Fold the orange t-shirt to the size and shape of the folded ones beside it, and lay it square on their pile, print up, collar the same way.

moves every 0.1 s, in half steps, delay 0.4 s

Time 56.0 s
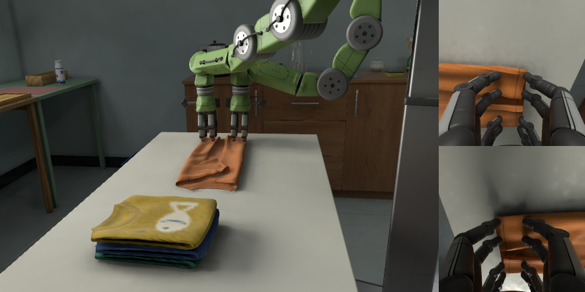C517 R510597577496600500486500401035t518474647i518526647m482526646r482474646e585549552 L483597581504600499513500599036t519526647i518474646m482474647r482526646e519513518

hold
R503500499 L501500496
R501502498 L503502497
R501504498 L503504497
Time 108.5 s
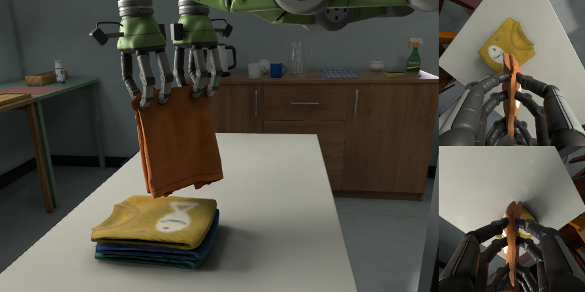C517 R481534446500600494563496422003t520491645i518510644m482510645r482491645e553494471 L459534428506600499437504578003t517510645i518491645m482490645r482508644e527486403

R446498493504478508500 L463498479504478506500
R446498493504478508500 L463498479504478508500
R446498493504478508500 L464498480504478508500
R447498494504478508500 L467498479504478508500
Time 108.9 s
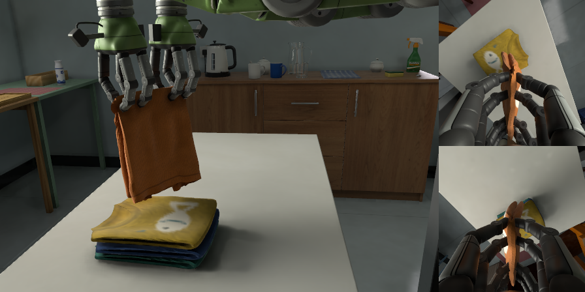C517 R469534444497600498575501434003t520491645i518510644m482510645r482491645e543491468 L450534424502600504425499566003t517510645i518491645m482490645r482508644e522487400

R449498494504478508500 L466496481504478508500
R451498495501480509500 L468498483504480506500
R452498493501480509500 L469498484502480507500
R454498493502480507500 L471498484502480507500
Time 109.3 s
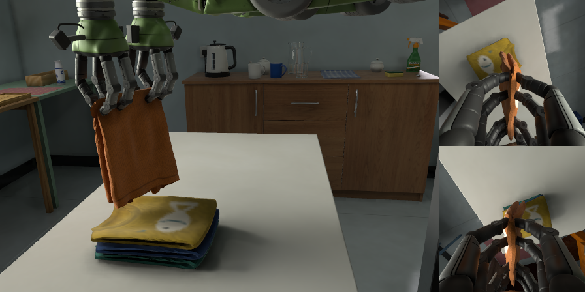C517 R457534443494600500584505447003t520491645i518510644m482510645r482491645e534488465 L442534419498600507416494553003t517510645i518491645m482490645r482508644e518487398

R456498494502482507500 L473498487502480507500
R458498495499484508500 L473496487502482507500
R462498494500484506500 L476496488503484505500
R464498495502484507500 L478498489503486505500
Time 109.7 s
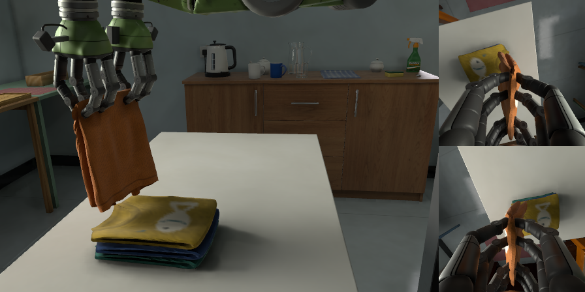C517 R446534441489599500591510460003t520491645i518510644m482510645r482491645e527484463 L434534416493599508409490541003t517510645i518491645m482490645r482508644e514487396

R466498495502484507500 L480498489501486504500
R470498496500486506500 L482498492501486504500
R472498495500488506500 L485496493501488504500
R478498497501490504500 L487498494501490504500
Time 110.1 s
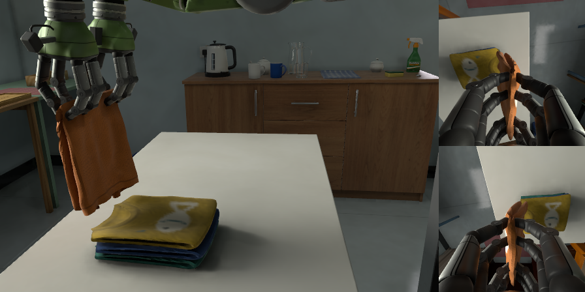C517 R437534439486599500595513471003t520491645i518510644m482510645r482491645e520479462 L428534413488599508405486529003t517510645i518491645m482490645r482508644e511486395

R488498498 L493498496501492504500
L501498498
hold
hold
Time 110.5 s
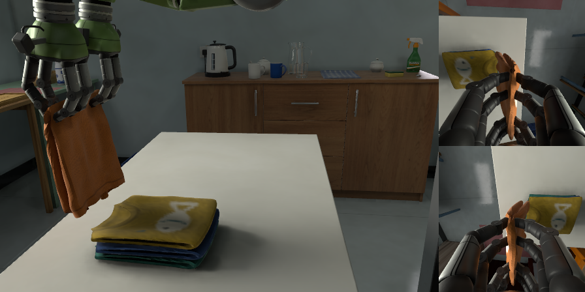C517 R430534438483599499596516479003t520491645i518509644m482510645r482491645e515474460 L424534411486599508404484521003t517510645i518491645m482490645r482508644e509484394

L504498501500500500500
L504498501
R505498504
R507496504
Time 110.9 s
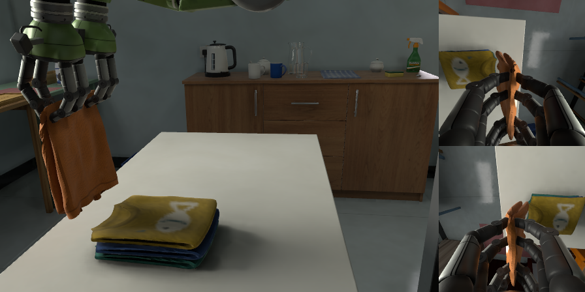C517 R428534438483598499597517481003t520491645i518509644m482510645r482491645e514472460 L423534410484598508403482518003t517510645i518491645m482490645r482508644e509485394

hold
hold
R506498502
hold
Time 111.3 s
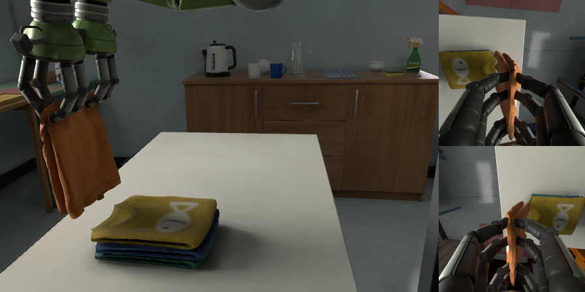C517 R428534438483598499597517481003t520491645i518509644m482510645r482491645e514472460 L423534411484598508403483518003t517510645i518491645m482490645r482508644e509484394

hold
hold
hold
hold
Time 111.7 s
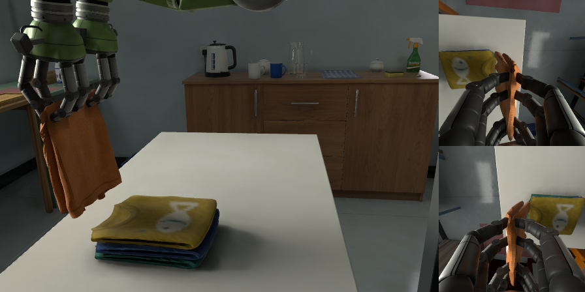C517 R428534438483598499597517481003t520491645i518509644m482510645r482491645e514473460 L423534411484598508403483518003t517510645i518491645m482490645r482508644e509484394

hold
hold
hold
hold
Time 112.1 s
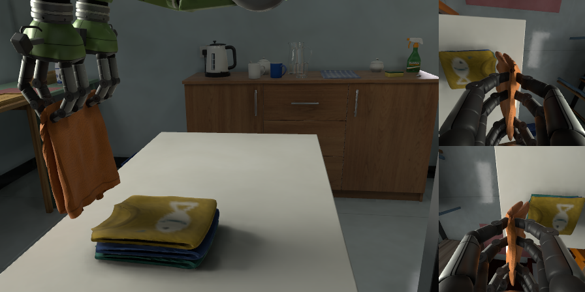C517 R428534438483598499597517481003t520491645i518509644m482510645r482491645e514473460 L423534411484598508403483518003t517510645i518491645m482490645r482508644e509484394

hold
hold
hold
hold
R499498504 L499498504
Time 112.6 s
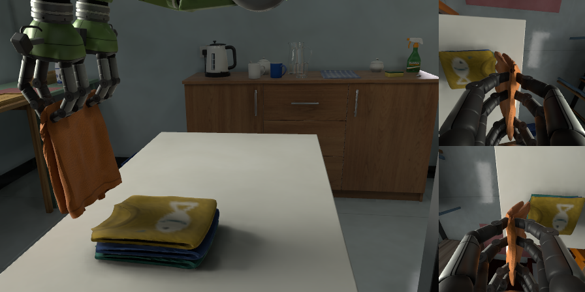C517 R428534438483598499597517481003t520491645i518509644m482510645r482491645e514473460 L423534411484598508403483518003t517510645i518491645m482490645r482508644e509484394

R494498506499498502500 L492498506
R489500509501500504500 L487500506501500503500
R489502509501500504500 L487502506501500504500
R489502509 L487502506
R491502510501500504500 L489502507501498504500
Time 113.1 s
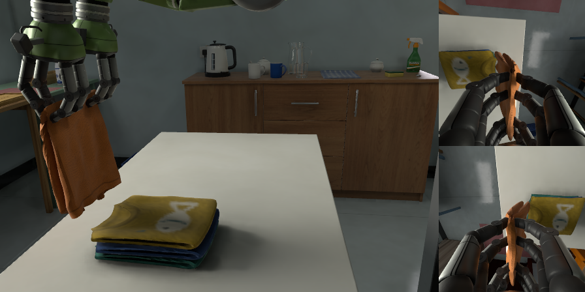C517 R428534438483598499597517481003t520491645i518509644m482510645r482491645e514473460 L423534411484598508403483518003t517510645i518491645m482490645r482508644e509484394

R491506510501500504500 L489504507
R493508508501498504500 L494508506501500504500
R496508507501498504500 L494508504501500504500
R501512504501500504500 L499512502501500504500
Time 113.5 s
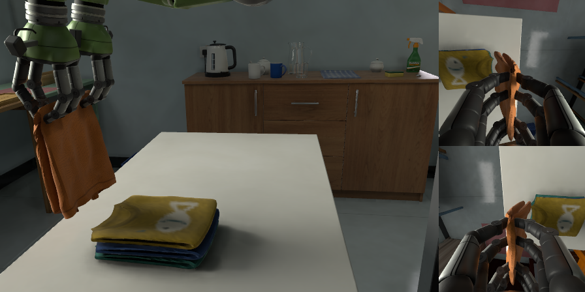C517 R425535439481598499596519482003t520491645i518509644m482510645r482491645e512471461 L419535412482598508404481518003t517510645i518491645m482490645r482508644e507482395

R503516503501500504500 L502516501500500506500
R506524502501500504500 L506524500502500507500
R506530502502500507500 L504530499
R506532500 L504532501501498504500
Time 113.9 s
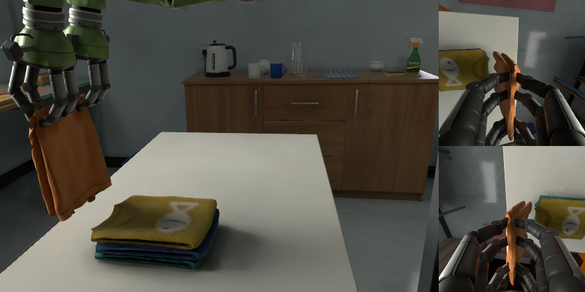C517 R422537441478598500596521482003t520491645i518509644m482510645r482491645e511471461 L417537413480598508404479518003t517510645i518491645m482490645r482508644e506482395

R506530502501498504500 L504530501501498504500
R506524502500498506500 L506526500500500506500
R513516500500500506500 L511516497502500507500
R524510497502500507500 L522510497
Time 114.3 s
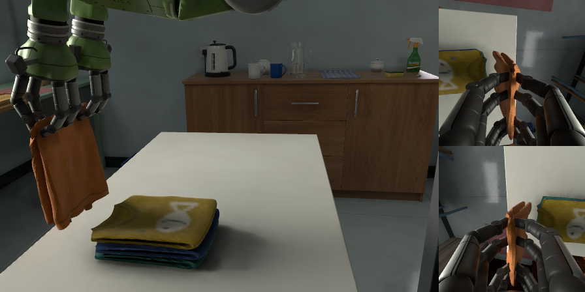C517 R422541441476597500595524482003t520491645i518509644m482510645r482491645e512475461 L416541413477597509405476518002t517510645i518491644m482490645r482508644e508486395

R537502495 L535502495503500505500
R549504493501500504500 L547502492500500506500
R551502491501500504500 L552502489500498506500
R551504493503500505500 L549504491501498504500
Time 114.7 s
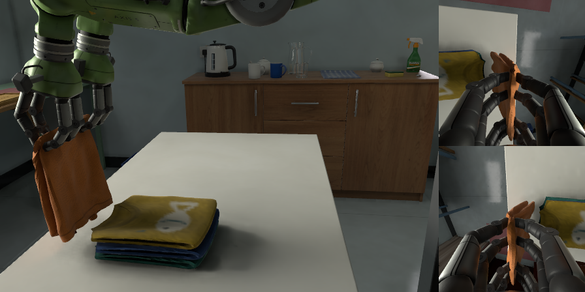C517 R422547441472596501595527482002t520491645i518509644m482510645r482491645e515480461 L416547413474596509405473518002t517510645i518491644m482490645r482508644e510490395

R546506494503498505500 L544508493501500504500
R542512495501498504500 L540512494501500504500
R537514495501500504500 L538512493501500504500
R535514495501500504500 L538514493501500504500
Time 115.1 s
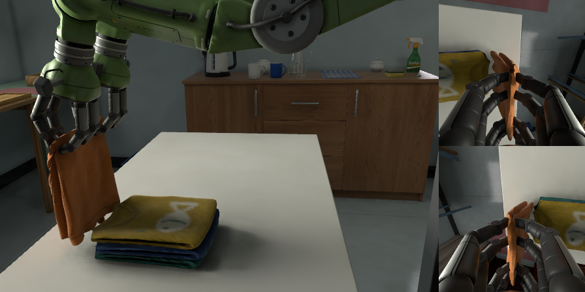C517 R430548439469595501593531482002t520491645i518509644m482510645r482491645e524491462 L425548412470595510407468518002t517510645i518492644m482490645r482508644e520500393

R536516493501500504500 L536514493501500504500
R536516493501500504500 L535516495
R533516494501500504500 L533516494501500503500
R531516495501500504500 L531516495501500504500
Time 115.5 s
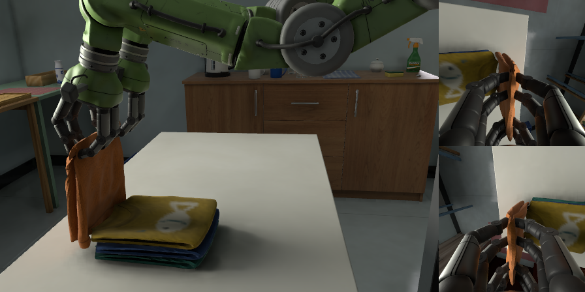C517 R439550438465594502592535483002t520491645i518509644m482510645r482491645e533500462 L433550410467594511408465518002t517510645i518492644m482490645r482508645e529507391

R530516497 L529516495501498504500
R528516497501500503500 L528516497501498504500
R526516498503500505500 L527516496
R524516497 L525516495501500503500
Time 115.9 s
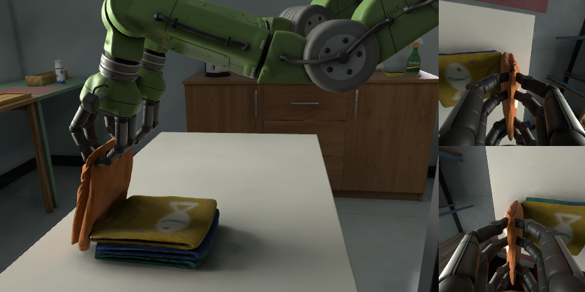C517 R446554436462593502591538482002t520491645i518509644m482510645r482491645e541505463 L440554409465593511409463518002t517510645i518492644m482490645r482508645e537513390

R522514497501498503500 L522516497501500503500
R520514496 L520514496501500504500
R520516498501500503500 L520514498
R517512499 L518512497501500503500
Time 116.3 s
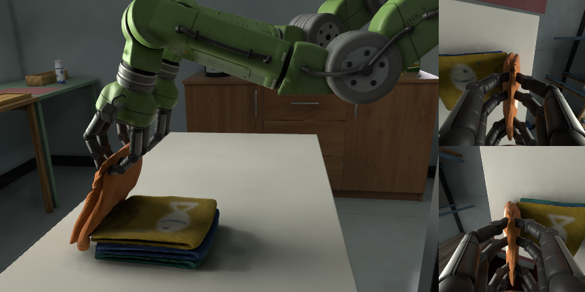C517 R451557436460592503590540482002t520491645i518509644m482510645r482491645e547509464 L445557408462592511410460517002t517510645i518492644m482490645r482508645e544517389

R513506500499500502500 Lr500467478
hold
hold
hold
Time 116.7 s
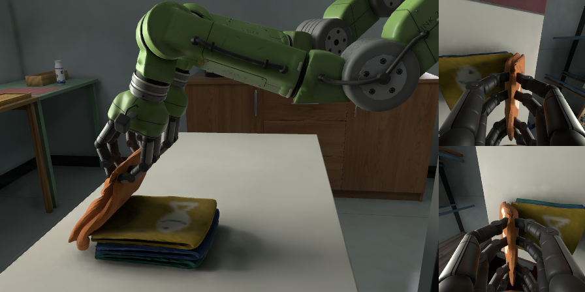C517 R454560435459591504590541483002t520491645i518509644m482510645r482491645e551512464 L449560407460591512411459517002t517510645i518492644m482490645r482508645e549519388

hold
hold
R502498501 L504498501
R500500500
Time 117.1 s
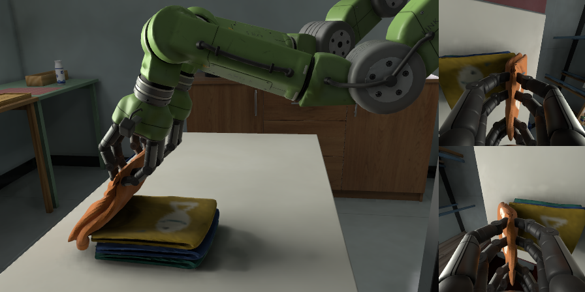C517 R456562434458591504589542483002t520490645i518509644m482510645r482491645e552513465 L450562407460591512411458517002t517510645i518492644m482490645r482508645e551520388

hold
hold
hold
hold
hold
